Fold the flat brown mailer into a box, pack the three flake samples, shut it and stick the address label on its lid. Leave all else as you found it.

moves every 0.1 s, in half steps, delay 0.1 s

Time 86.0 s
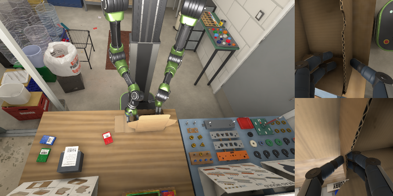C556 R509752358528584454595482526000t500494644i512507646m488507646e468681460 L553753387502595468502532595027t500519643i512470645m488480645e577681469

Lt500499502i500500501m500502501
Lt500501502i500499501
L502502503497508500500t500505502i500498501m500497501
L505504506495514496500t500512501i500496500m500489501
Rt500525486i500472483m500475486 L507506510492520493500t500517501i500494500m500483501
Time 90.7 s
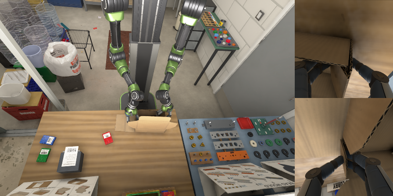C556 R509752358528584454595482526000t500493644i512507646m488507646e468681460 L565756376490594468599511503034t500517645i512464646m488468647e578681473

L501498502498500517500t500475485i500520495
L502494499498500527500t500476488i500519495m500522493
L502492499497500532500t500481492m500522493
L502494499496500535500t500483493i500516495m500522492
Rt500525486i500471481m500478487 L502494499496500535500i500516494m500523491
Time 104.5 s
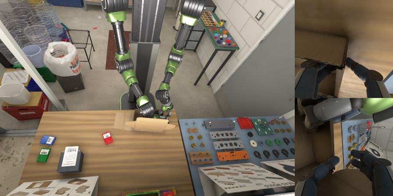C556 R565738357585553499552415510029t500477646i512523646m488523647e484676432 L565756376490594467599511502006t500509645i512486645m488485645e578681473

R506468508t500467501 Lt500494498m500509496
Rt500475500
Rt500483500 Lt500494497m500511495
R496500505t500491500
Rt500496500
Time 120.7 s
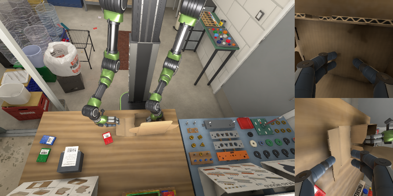C556 R476747355581557509556418513029t500477645i512523646m488523647e463677432 L543758362482597483597520513033t500527646i512477647m488477647e567676446

R542482506 L506526505
Rt500499502 L506524505
Rt500495503 L505524504t500507503
Rt500492503
Rt500489503
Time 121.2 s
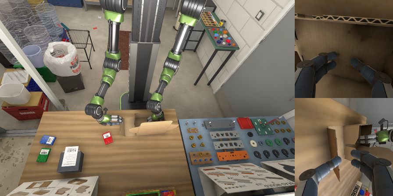C556 R482743355582556509555418513020t500486643i512523646m488523647e464678434 L544758363481597483597521512028t500522646i512477647m488477647e568677447

Rt500488503 Lt500510503
Rt500487504
R508506501t500486504 Lt500510503
Rt500486504 Lt500511503
Rt500485503
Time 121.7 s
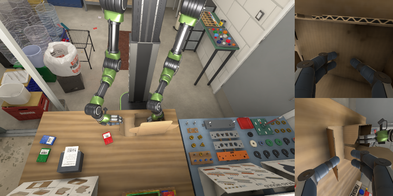C556 R481743355582556509555418513024t500482644i512523646m488523647e464678434 L544758363481597483597522512028t500522646i512477647m488477647e568677447

Rt500485503 Lt500511503
Rt500485503 Lt500511503
Rt500486503 Lt500511503
Rt500486503
Lt500511503
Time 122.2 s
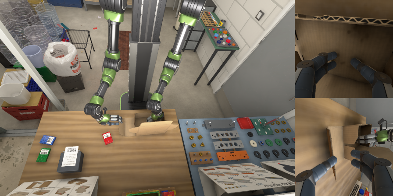C556 R481742355582557509556418513029t500476645i512523646m488523647e464678434 L544758363481597483597522512029t500523646i512477647m488477647e568677447

hold
Rt500488503 Lt500512503
hold
R508514501t500489503 Lt500512502
R489520498
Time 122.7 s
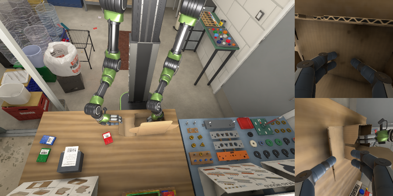C556 R481742355582557509556418513031t500474645i512523646m488523647e464678434 L544758363481597483597522512029t500523646i512477647m488477647e568677447

R466528495t500490503
R451536492t500492503 Lt500512503
R446542491t500497501
R454550492t500506499 Lt500513504
R472556496t500510498 Lt500514504
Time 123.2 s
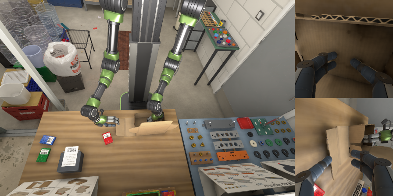C556 R473748354582556510555417513040t500465648i512523646m488523647e460676428 L544758363480597483597522512028t500522644i512477647m488477647e568677447

R496548501t500509498
R517532502t500506498 Lt500515504
R535516504
R546506505 Lt500515504
R553500508499500506500
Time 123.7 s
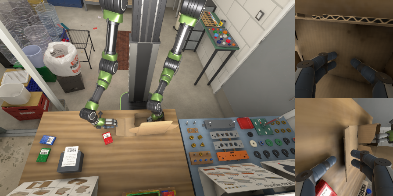C556 R473756354583556509555417512030t500476646i512523646m488523647e460675427 L544758363480597483597522512029t500523645i512477647m488477647e568677447

R554492509499500508500
R545472506 Lt500515504
R534454505
R518460501 Lt500516504
hold
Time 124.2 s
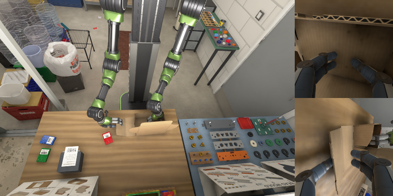C556 R482751356580559509558419513030t500475645i512523646m488523647e464678433 L544758363480597483597522512029t500523645i512477647m488477647e568677447

R504492499
Rt500501500 Lt500516504
hold
hold
Lt500516504
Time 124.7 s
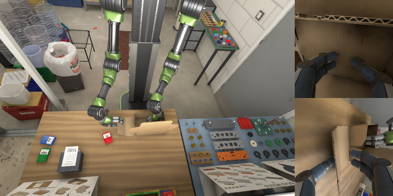C556 R483750356580559509558419513030t500475646i512523646m488523647e464678434 L544758363480597483597522512030t500524645i512477647m488477647e568677447

hold
R503500498t500502500
hold
hold
hold
R518466507496500501500
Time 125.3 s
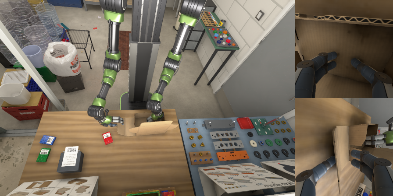C556 R483750356580559509558419513029t500476646i512523646m488523647e464678434 L544758363480597483597522512030t500524646i512477647m488477647e568677447

R534432512492500499500
R559412518490500497500
R578412524490500497500t500501499
R596424525490500497500 Lt500517504
R608440527492500499500
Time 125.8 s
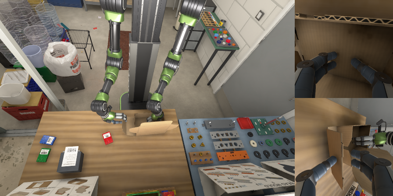C556 R490738358581559506557420517030t500476646i512523646m488523647e467680442 L544758363480597483597522512030t500524646i512477647m488477647e568677447

R611458524493500498500
R605476524493500498500 Lt500517503
R593492520493500498500
R571506514495500496500
R520530507494500495500
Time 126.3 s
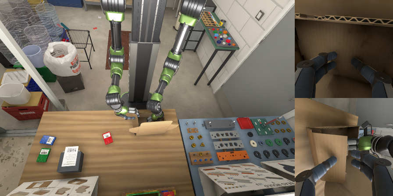C556 R513729364581559502557421522029t500476645i512523646m488523647e470681452 L544758363480597483597522512030t500524646i512477647m488477647e568677446

R473552500492498493500
R450562497491500494500t500499501
R456562495488500497500
R476554498489500498500
R493546500487502502500t500497501
